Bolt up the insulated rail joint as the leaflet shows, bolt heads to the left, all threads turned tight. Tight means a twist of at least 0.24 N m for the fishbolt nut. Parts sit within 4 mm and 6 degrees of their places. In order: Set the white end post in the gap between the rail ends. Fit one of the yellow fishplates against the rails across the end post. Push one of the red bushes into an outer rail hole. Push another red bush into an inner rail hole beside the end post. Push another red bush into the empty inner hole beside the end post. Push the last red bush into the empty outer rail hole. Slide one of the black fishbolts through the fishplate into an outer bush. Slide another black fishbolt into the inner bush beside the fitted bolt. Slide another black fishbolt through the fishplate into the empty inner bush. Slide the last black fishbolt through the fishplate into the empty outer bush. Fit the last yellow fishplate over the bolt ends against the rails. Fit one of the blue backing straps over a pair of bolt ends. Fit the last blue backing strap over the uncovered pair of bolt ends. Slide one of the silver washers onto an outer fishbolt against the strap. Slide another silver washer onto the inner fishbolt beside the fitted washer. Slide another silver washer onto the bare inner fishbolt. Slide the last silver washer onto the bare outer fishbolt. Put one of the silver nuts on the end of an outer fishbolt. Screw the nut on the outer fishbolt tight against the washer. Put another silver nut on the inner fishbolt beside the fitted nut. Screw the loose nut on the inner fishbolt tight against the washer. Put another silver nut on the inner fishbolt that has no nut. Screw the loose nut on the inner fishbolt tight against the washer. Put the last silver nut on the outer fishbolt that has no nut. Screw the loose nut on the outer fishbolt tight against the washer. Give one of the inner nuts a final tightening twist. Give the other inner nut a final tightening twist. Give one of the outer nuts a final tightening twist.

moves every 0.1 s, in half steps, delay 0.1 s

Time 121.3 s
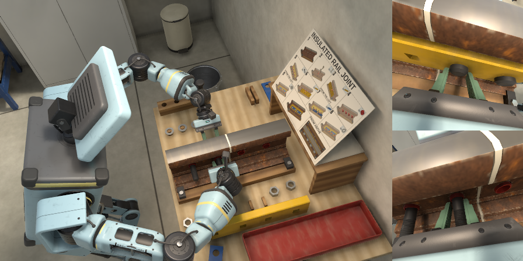C552 R489805440481559578597500524028e459756334 L483804457517572433403501476041e409750533

hold
R500500500500500500512 L500500500500500500513
hold
hold
hold
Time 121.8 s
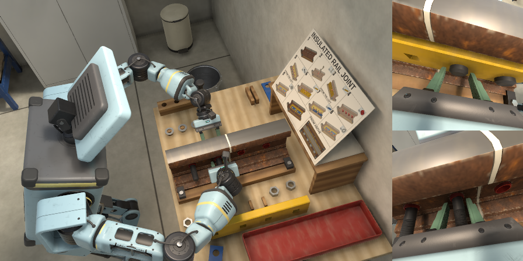C552 R489805440481559579597500524040e459756334 L483804457517572433403501476054e409750533

R500494497 L498496504
R502470490 L494480521498500501500
R506442476500500500490 L487468540504500502500
R510426454 L478476559524500506500
R523428438 L471490570542502511496
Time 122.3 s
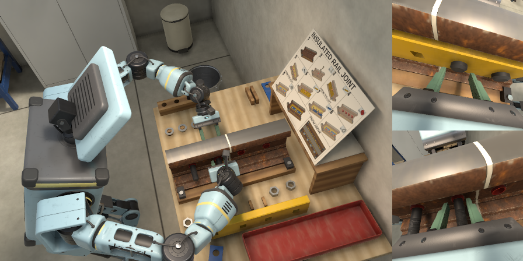C552 R490799438481559579597500524033e459753331 L482801462517573433403500476054e406747536

R549448452 L472498575550500515500
R572476479 L472502575550500515500
R578512517 L474500573549500513500e502442490
R577536542 L477498571547500512496
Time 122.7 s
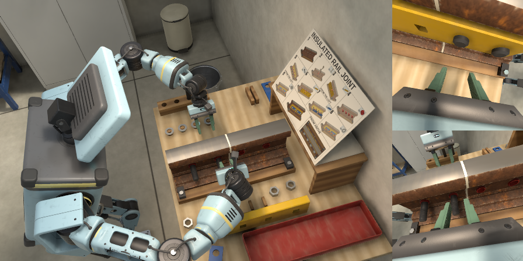C552 R500788428481559579597500524030e459749328 L476799478510592462403500476050e405736537

R562546552 L477496571547500512500
R546550550 L471498573550500515500
R526536536 L471494576550500515500
L471492576552502513497
